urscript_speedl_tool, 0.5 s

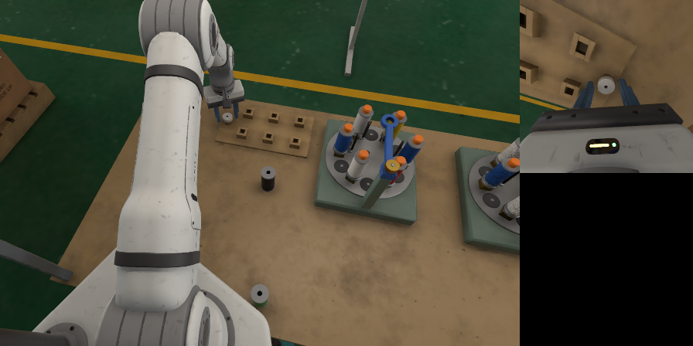R -110 766 667, 0 100 0, -96 0 -29, 47. Base. Camera 1605, -1 86 51, 100 1 0

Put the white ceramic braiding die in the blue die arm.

speedl(in_tool([0.000, 0.000, 0.001, 0.00, 0.00, 0.00]), a=5)
rq_move(239)
set_base([0.000, 0.000, 0.000])
